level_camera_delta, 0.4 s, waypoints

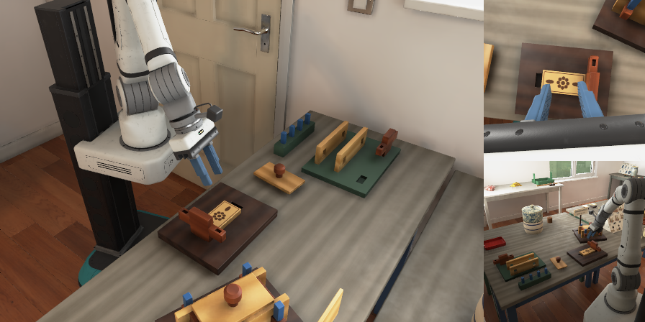R -67 557 725, 37 91 -19, -45 0 -89, 37. Base. Camera 723, 0 58 81, 100 0 0

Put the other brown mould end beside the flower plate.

R634485577500459501500 B500500500
